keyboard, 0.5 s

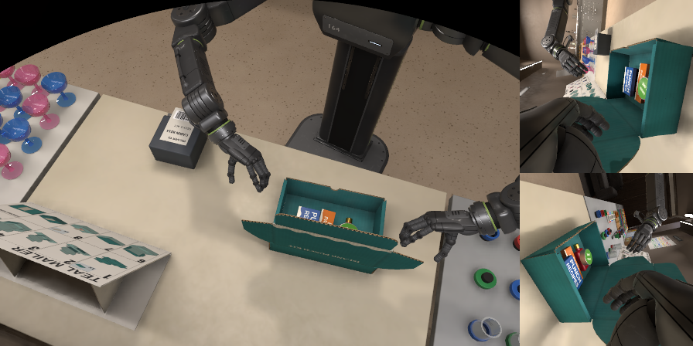R -44 788 417, -4 82 -56, 95 -14 -27, 61, tips 13 3 104, 18 76 105, 3 76 105, -11 77 102, -23 78 91. L 319 781 255, -39 75 -53, 86 10 -50, 62, tips 13 -3 104, 18 -77 105, 3 -77 105, -10 -77 102, -23 -78 91. Base. Camera 942, -2 87 49, 100 2 0

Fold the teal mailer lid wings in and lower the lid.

R> d10 r8 s59 k12 q15 j4 x1 L> a23 r5 s17 k10 e6 j5
